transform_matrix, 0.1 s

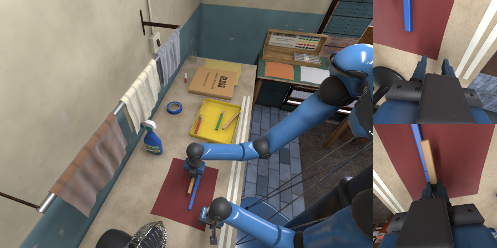R 541 -15 912, 0 0 -100, 100 -3 0, 17. L 438 186 897, 17 0 -99, -98 3 -17, 40. Base. Camera 449 448 1845, 18 -64 -75, -97 -26 -1
right matrix: 0.034 0.999 -0.002 0.541 0.999 -0.034 -0.003 -0.015 -0.003 -0.002 -1.000 0.912; gripper: 0.017
left matrix: -0.027 -0.985 0.172 0.438 -1.000 0.027 -0.001 0.186 -0.004 -0.172 -0.985 0.897; gripper: 0.040
base: 0.000 0.000 0.000

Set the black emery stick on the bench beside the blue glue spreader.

right matrix: 0.033 0.999 -0.002 0.542 0.999 -0.033 0.001 0.003 0.001 -0.002 -1.000 0.912; gripper: 0.000
left matrix: -0.027 -0.985 0.173 0.438 -1.000 0.027 -0.001 0.186 -0.004 -0.172 -0.985 0.897
